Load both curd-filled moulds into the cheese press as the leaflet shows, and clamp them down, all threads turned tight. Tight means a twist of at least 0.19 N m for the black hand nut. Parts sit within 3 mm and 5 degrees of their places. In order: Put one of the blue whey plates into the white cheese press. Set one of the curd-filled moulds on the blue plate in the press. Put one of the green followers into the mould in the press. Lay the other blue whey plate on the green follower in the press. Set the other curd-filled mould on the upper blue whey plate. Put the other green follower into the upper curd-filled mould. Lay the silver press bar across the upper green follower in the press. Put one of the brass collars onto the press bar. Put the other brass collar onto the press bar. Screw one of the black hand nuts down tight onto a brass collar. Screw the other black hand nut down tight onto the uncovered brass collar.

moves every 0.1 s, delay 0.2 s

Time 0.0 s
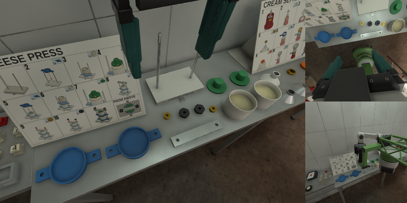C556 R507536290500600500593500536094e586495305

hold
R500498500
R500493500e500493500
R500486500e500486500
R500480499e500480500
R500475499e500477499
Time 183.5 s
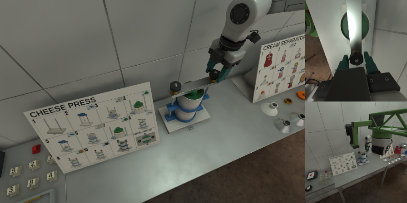C555 R563600348500600500434500575048e617508296

R500499500501439500500
R500500500500439500500
R500500500500439499500
R500500500500438499500
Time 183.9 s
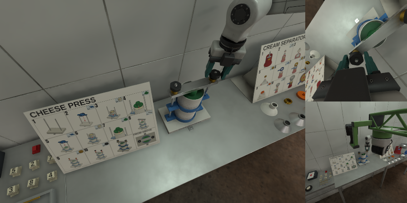C555 R563600348500600500400500496048e619511295

R500499499500438500500
R500500500500439500500
R500500500500439500500
R500500500500439500500
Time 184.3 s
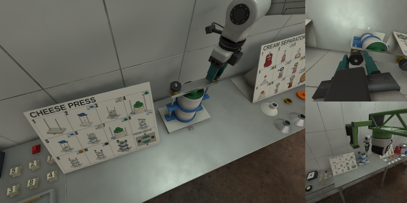C555 R564600348500600500440500420048e620514295

R501499500500439500500
R500499500500438499500
R500500499500438499500
R500500499500439500500
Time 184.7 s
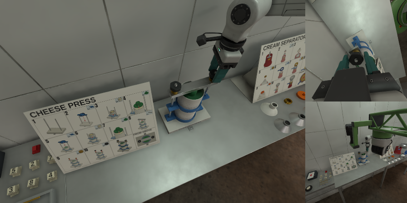C555 R563600348500600500524500403048e621516294

R500500500500439500500
R500500500500439500500
R500500500500439499489
R500499500500439499500
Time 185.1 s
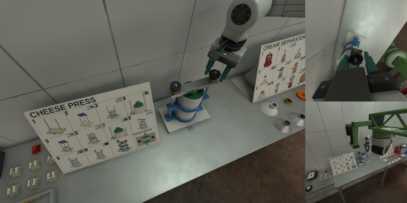C555 R563600348500600500590500457048e621519294

R499499500500442499500
R500500500500463500500
R500500500500486500500
hold
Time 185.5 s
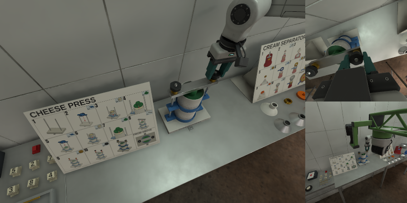C555 R563600348500600500593499538041e622520294

R500500499500500500496
hold
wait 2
R500500500500524500500
R500500500500549500500
